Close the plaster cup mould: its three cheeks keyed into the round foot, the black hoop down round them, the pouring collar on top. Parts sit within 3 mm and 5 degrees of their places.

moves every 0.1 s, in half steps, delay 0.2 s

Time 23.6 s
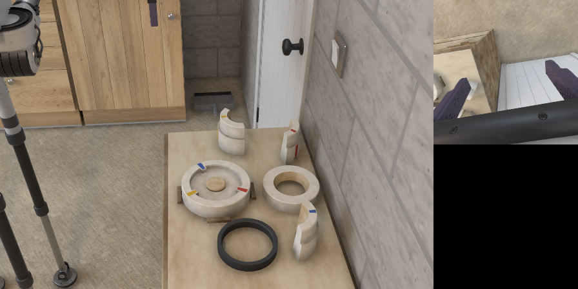C538 R454658604499600500487500599110e370623628

hold
B502499496
B506496484
B513492469
B519488454
B523485443
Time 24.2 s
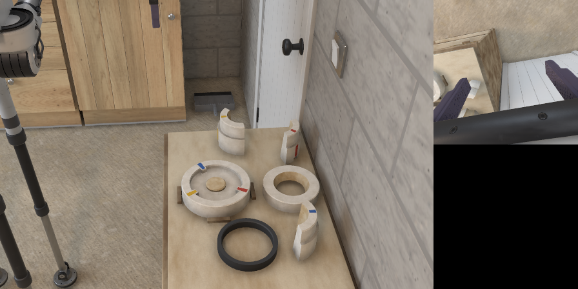C538 R457658600500600500489500599110e373624626

B526483435
B528482431
B528482430
B526483434
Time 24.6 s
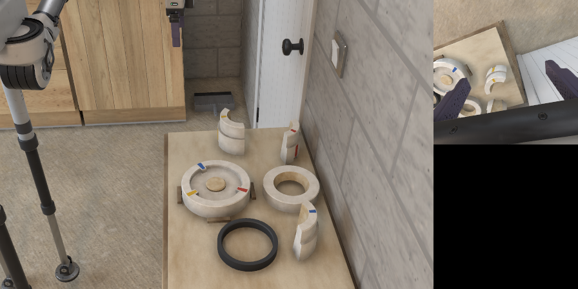C538 R477658568499600500507500600110e396624610

B523485441
B519487452
B513491466
B507495481
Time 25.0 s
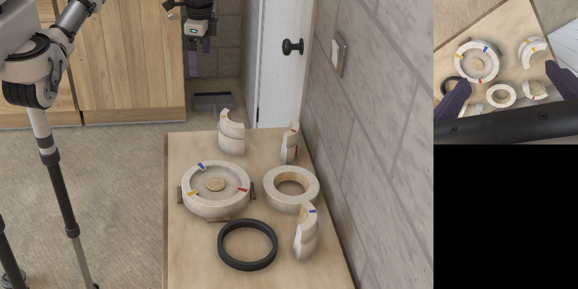C538 R492658530499600500525500597110e421623586

hold
hold
hold
hold
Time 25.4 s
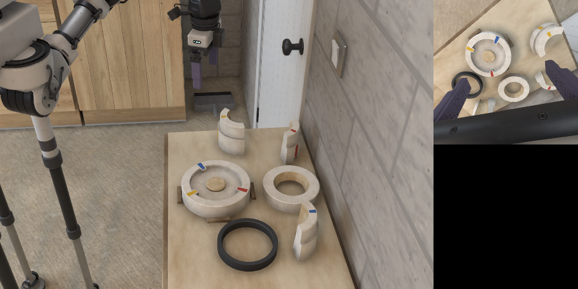C538 R494658520499600500530500595110e428623576

hold
R516512504500492500460
R534528507500482500460
R552542510503474500460
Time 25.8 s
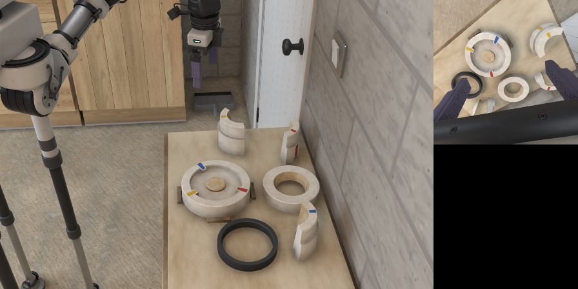C538 R494658520500600500529500596110e428623577

R565550512503470500500
R573558515503464500500
R579564517501460498460
R580564518502460497464
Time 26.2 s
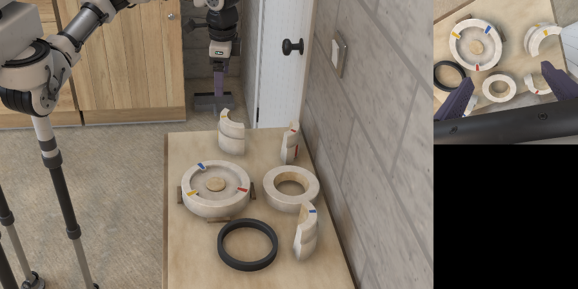C538 R506668523499600501510499599092e434625575

R582564517504460498500
R580564516503460500500
R582564517503460500500
R580564518503460500500
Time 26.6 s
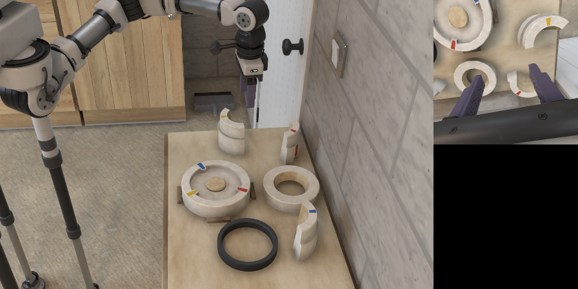C538 R523681526498600503480497598059e444630570

R580564516503460500500
R577564516503460500500
R576560515503462500500
R564552514502468497500
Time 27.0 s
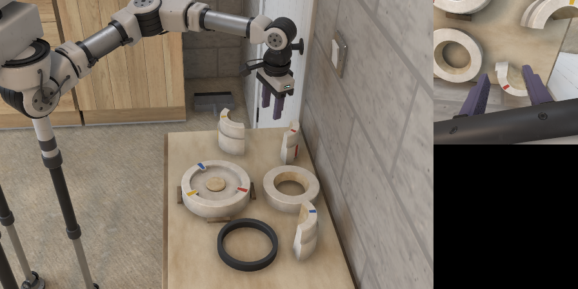C538 R540695530496600503453495588049e456638562

R552544510501474498500
R536534508501482498500
R522526504501490498500
R510514503501496498500
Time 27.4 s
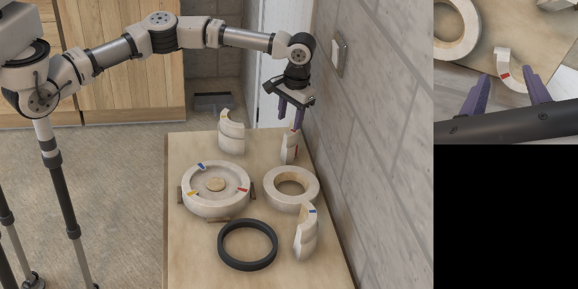C538 R552705532495600503435494576049e466645552

hold
hold
hold
hold
R500518503
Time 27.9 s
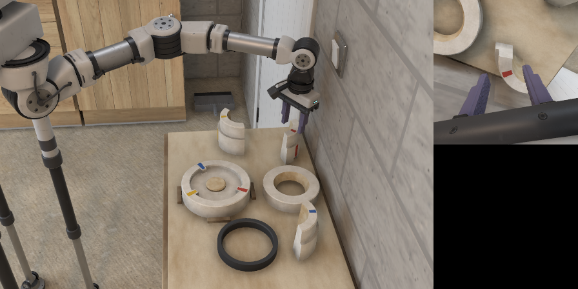C538 R554708533496600504433494574049e468647549

R503536507
R501548506
R500546503
R499538502
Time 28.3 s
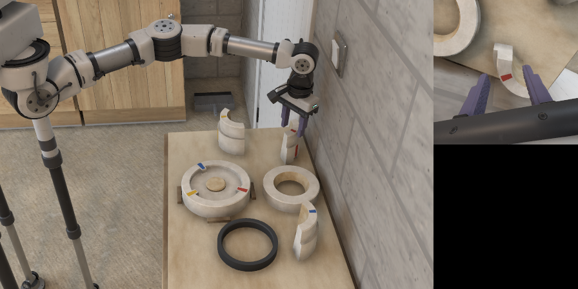C538 R555713534496600504433494574049e468649549

R500526500501498498460
R500514500500498500460
R500506500500500500460
hold
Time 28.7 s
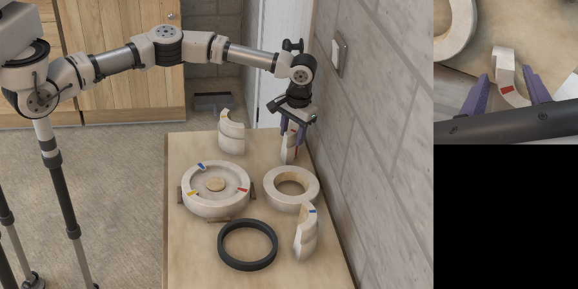C538 R555720534496600504432494573049e468653550

R500500500500500500464
hold
hold
hold
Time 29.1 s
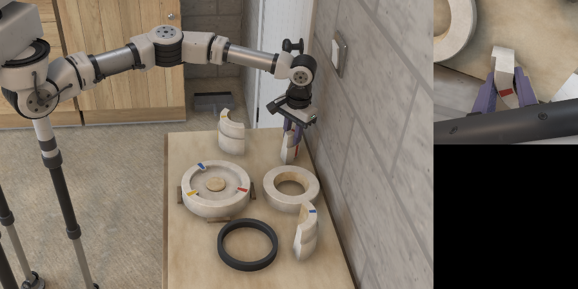C538 R555720534496600504432495573026e469653550

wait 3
R501490498
R501478498
R501460498
R500448500
R499450502
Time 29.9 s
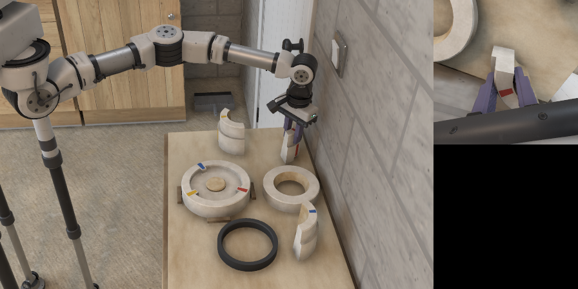C538 R555719533496600504432494573025e469653549

R500464500
R500480500
hold
hold
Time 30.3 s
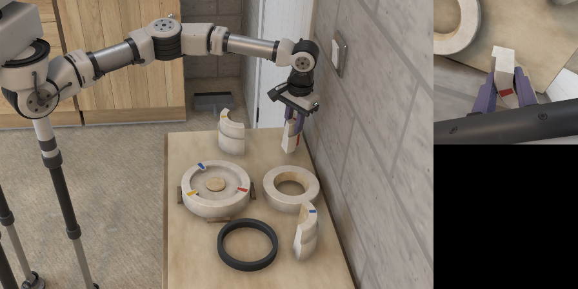C538 R555710533496600504432495573025e468648549

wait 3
R499498502
hold
hold
R500498500
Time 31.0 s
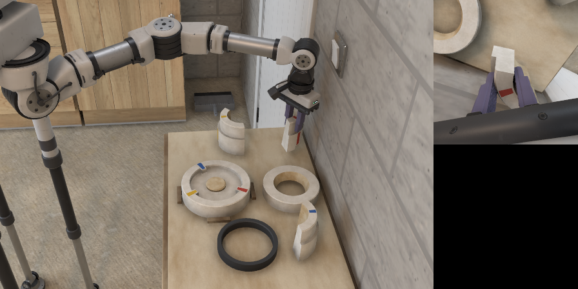C538 R555709534496600504432494573025e468648549

hold
R498498499
R485496487501496498500
R471494472501494498500
R455490456500492500500
R445490446500490500500
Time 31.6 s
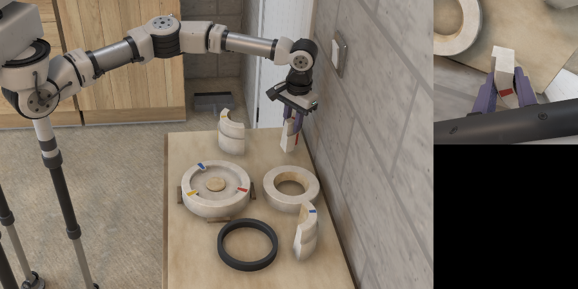C538 R553709532497600504431495572025e467647551

R437490437498486499500
R433488432498486499500
R431488431498486499500
R431488431500486500500
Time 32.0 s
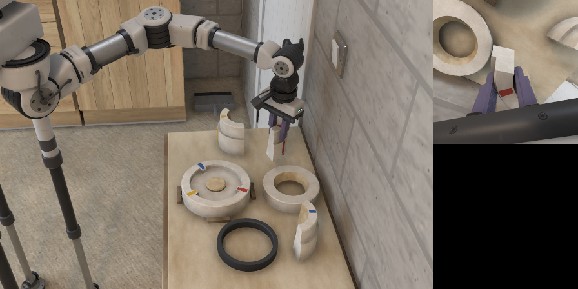C538 R541707520497600504425495566025e462644557

R431488431500486500500
R431488431500486500500
R431488431498486499500e490476503
R435488436498486499500e494476498
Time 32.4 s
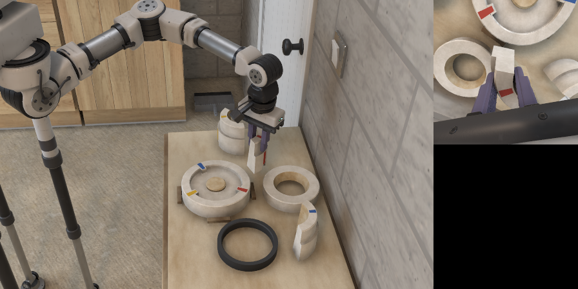C538 R526705506497600504419496558025e458640561

R444494445500488500500
R455502456500490500500
R473512473
R488518489
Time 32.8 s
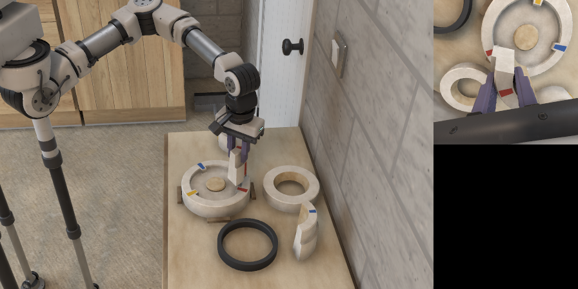C538 R513704493498600503413496550025e457636561

R498514496
hold
hold
hold
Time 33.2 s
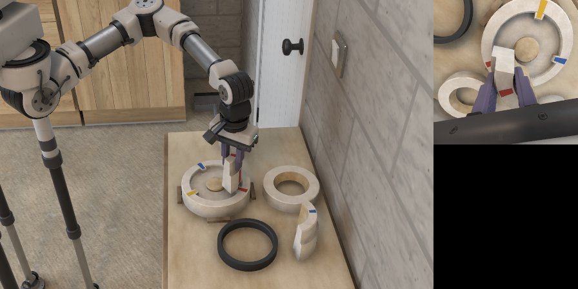C538 R511707491497600503413496549026e457637560

hold
R500498500500498500500
R500500500
R500504500
R502506501502500501500
R500506500
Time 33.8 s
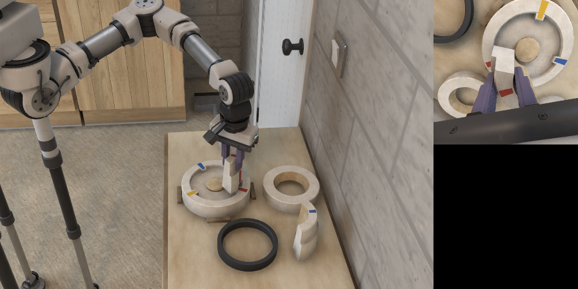C538 R511708491497600503412496548026e457637560

R500506500
R500508500
R500510500
R500510500
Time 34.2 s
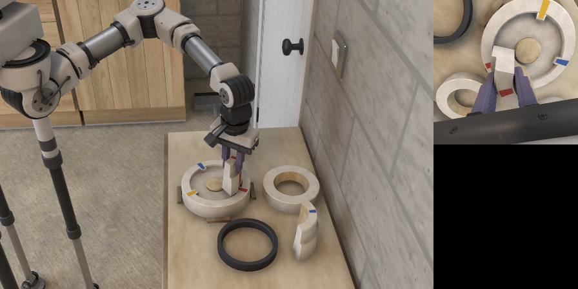C538 R511709491497600503412496548026e458638560

R500510500
R500508500
R500506500
hold
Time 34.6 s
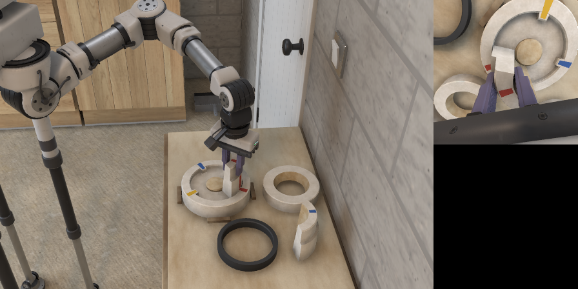C538 R511712491497600503412496548026e458639560

hold
R500502500500500500523
hold
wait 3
R500500500
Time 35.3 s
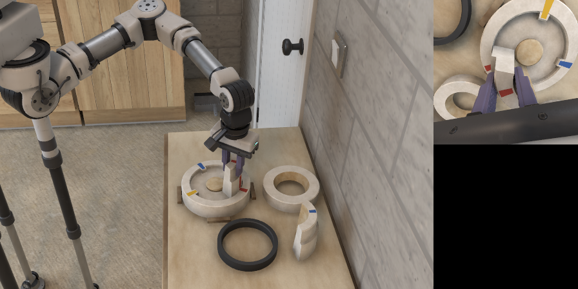C538 R511712491497600503412496548029e458639560

hold
hold
R500478500
R501454498
R510436490
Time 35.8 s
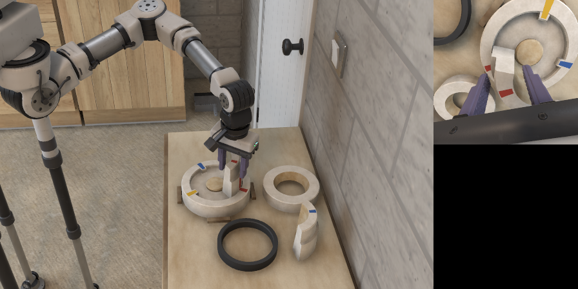C538 R511712491497600503412496548049e458639560

R525436476500502500500
R547460452499506502500
R567490430500508503500
R577510420502510501500
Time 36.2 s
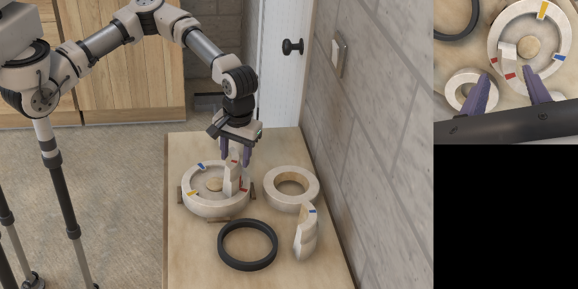C538 R513701488497600503413496548049e459634557

R578516418500510500500
R578518423500510500500
R578518423500510500500
R576520422500508500500
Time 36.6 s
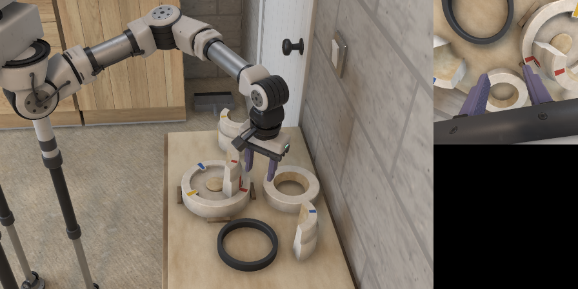C538 R528700473495600503416494554049e472637539

R573520426501508498500
R563516437501508498500
R552514449500506497500
R538516464500504497500
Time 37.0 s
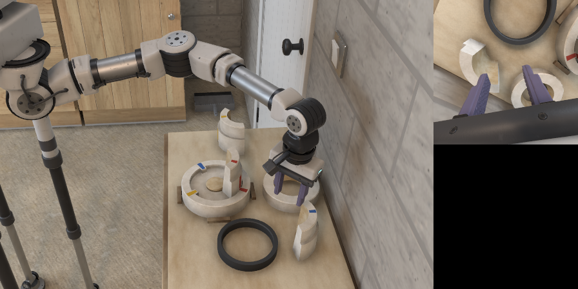C538 R544704457494600504420493559049e481643516

R526516477
R513510489500502500500
hold
hold
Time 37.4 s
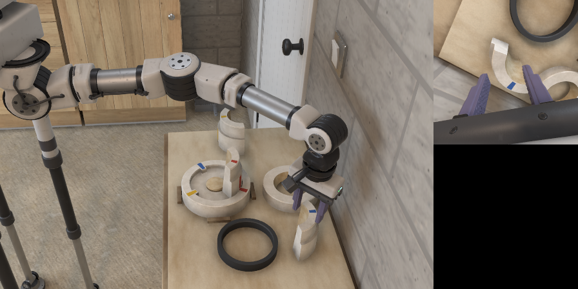C538 R553707448495600504422494562049e482648499

hold
R504520501
R508538503
R506550502
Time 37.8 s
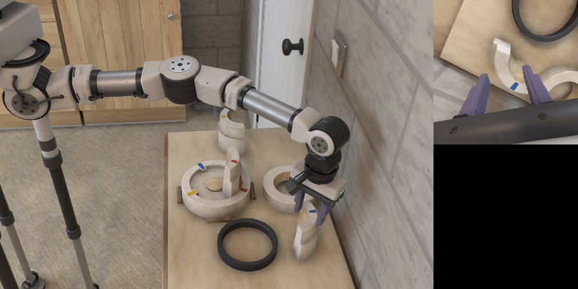C538 R553708448495600504422494563049e483648498

R502548501500500497500
R498538499
R500526500500500500460
R500514500500500500460
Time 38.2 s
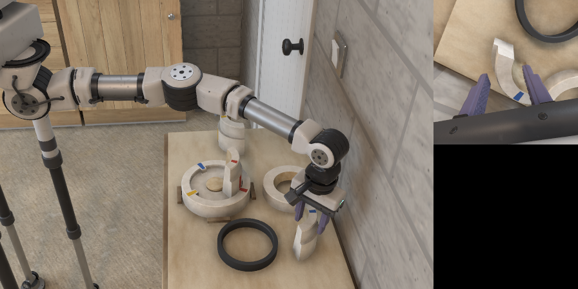C538 R554717448495600504422494563049e483653498

R500506500500500500460
hold
R500500500500500500460
R500500500500500500469
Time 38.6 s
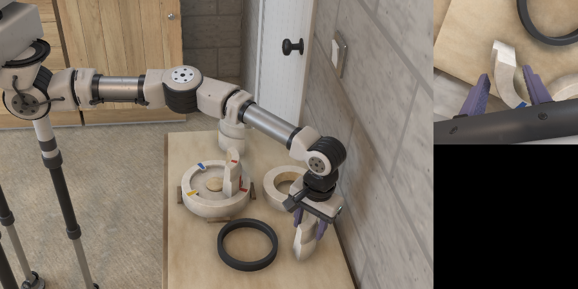C538 R554720448496600504422494563046e483655498

hold
hold
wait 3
R500490500
R500478500
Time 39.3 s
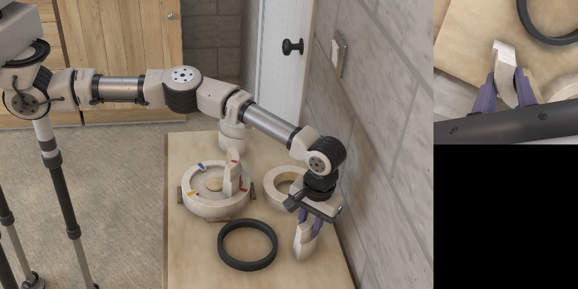C538 R554720448496600504422494563025e483655498

R500460500
R500448500
R500450500
R500462500
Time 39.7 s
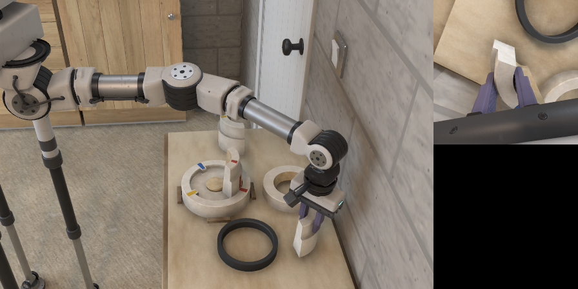C538 R554715448496600504422494563025e483653498

R500480500
hold
hold
hold
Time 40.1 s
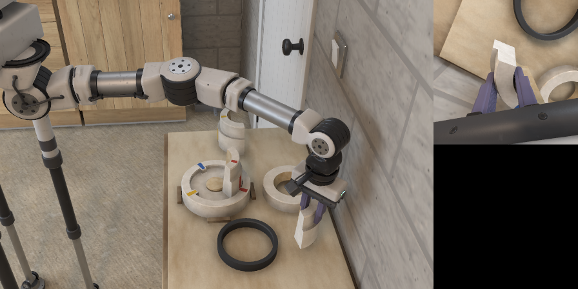C538 R554709448496600503422494563025e483649498

R488484513500488500500
R477470528500474500500
R467452545500460500500
R457444553500452500500
R451436561500446500500
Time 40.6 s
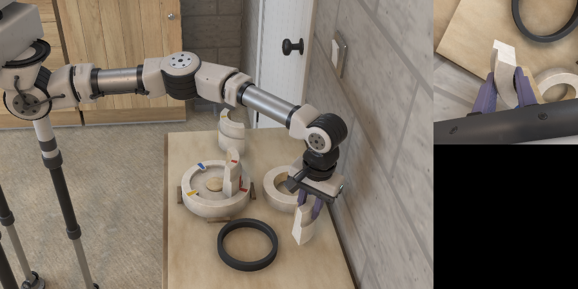C538 R551705452495600503415495552025e482645508

R448434566500442500500
R447430568499440502500
R447432568499438502500
R448442566499438502500
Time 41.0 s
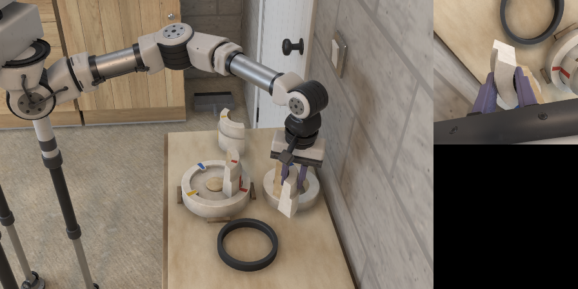C538 R542694463495600501402495520025e478637523

R447458568502440501500
R447476568502440501500
R447490568499438502500e448490579
R448496566499438502500e447500578
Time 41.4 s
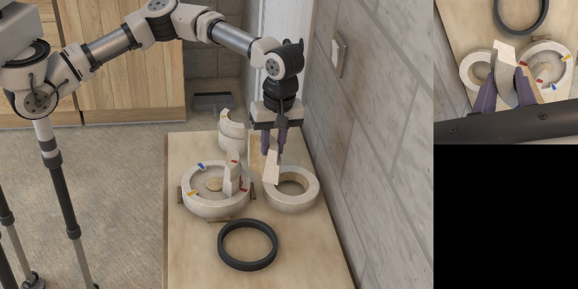C538 R531683477495600499403495476025e468628540

R448498566499440502500e444498571
R448498566499440502500e445510569
R447498568500440503500e441510566
R448498569500440503500
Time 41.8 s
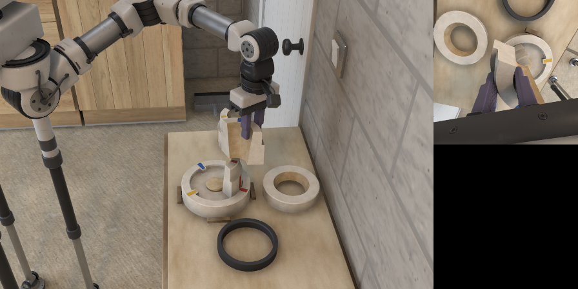C538 R519682493496600496427494432025e454627560

R449500567500440500500
R450510563500442500500e436516555
R456528557499450502500e447534550
R473560537499468502500e468538534
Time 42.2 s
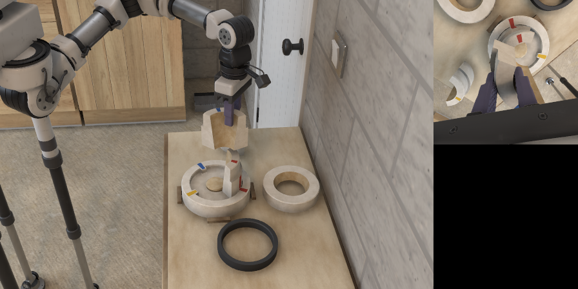C538 R509682505498600495458494409025e443626569

R488586516502484501500
R496588499
R499572494500498500500
R500550490
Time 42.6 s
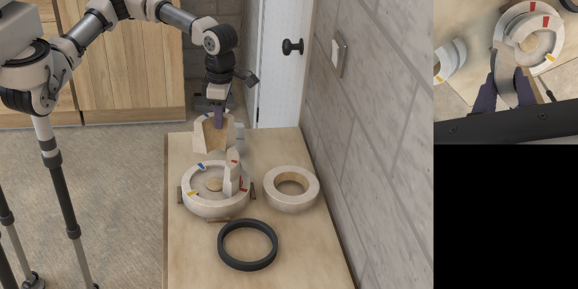C538 R503694514499600494483494402025e435634577

R502530487
R501514491
hold
hold
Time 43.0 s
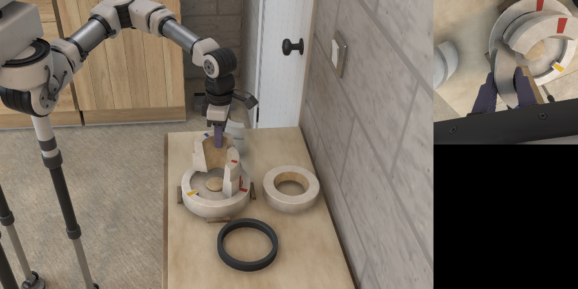C538 R503706512499600494484494401025e438639577

R500496500499500502500
hold
hold
hold
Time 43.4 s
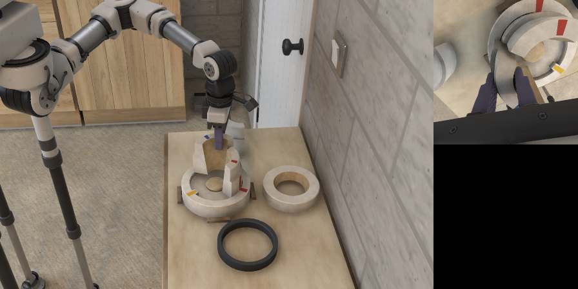C538 R503707511499600494484494401025e438639577

R498498496
R496500492500500503500
R493502490
R493502490
